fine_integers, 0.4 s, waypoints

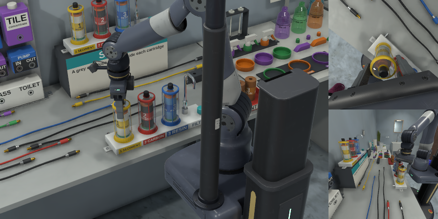R 340 216 946, 0 0 -100, 84 -55 0, 67. Base. Camera -965 821 1949, 70 -41 -58, -52 -86 -2
34022,21599,94597,27594,14963,35,6706,0,0,0

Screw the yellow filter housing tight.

34164,21745,94628,19961,24219,18,6706,11,3,-1
